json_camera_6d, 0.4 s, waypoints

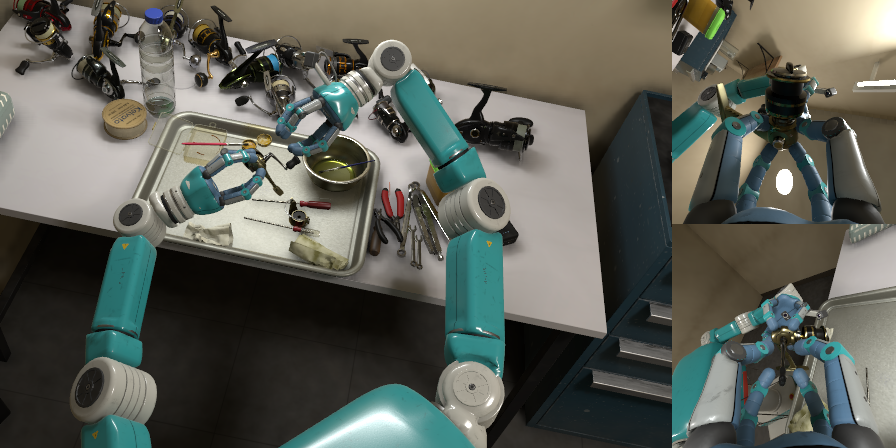R -76 -142 1236, -78 62 -8, 19 35 92, 34, tips 0 -24 123, 24 0 123, 0 24 123, -23 0 123. L -136 -99 1224, 88 -47 4, -42 -76 50, 28, tips 0 23 123, 25 0 123, 0 -19 122, -16 0 121. Camera 1097, 13 -63 -77
{"right": {"position": [-0.076, -0.142, 1.236], "rotation": [-0.592, -0.703, 0.395, 0.190, 0.354, 0.916], "gripper": 0.034, "thumb": [0.000, -0.024, 0.123], "index": [0.024, 0.000, 0.123], "middle": [0.000, 0.024, 0.123], "ring": [-0.023, 0.000, 0.123]}, "left": {"position": [-0.136, -0.099, 1.224], "rotation": [0.202, 0.457, 0.866, -0.425, -0.756, 0.499], "gripper": 0.028, "thumb": [0.000, 0.023, 0.123], "index": [0.025, 0.000, 0.123], "middle": [0.000, -0.019, 0.122], "ring": [-0.016, 0.000, 0.121]}}

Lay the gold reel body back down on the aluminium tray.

{"right": {"position": [-0.111, -0.116, 1.229], "rotation": [-0.570, -0.705, 0.422, 0.218, 0.365, 0.905], "gripper": 0.034, "thumb": [0.000, -0.024, 0.124], "index": [0.024, 0.000, 0.123], "middle": [0.000, 0.023, 0.123], "ring": [-0.024, 0.000, 0.123]}, "left": {"position": [-0.136, -0.099, 1.223], "rotation": [0.203, 0.456, 0.867, -0.425, -0.756, 0.497], "gripper": 0.013, "thumb": [0.001, 0.004, 0.113], "index": [-0.002, 0.000, 0.108], "middle": [0.008, -0.002, 0.112], "ring": [-0.010, -0.001, 0.118]}}
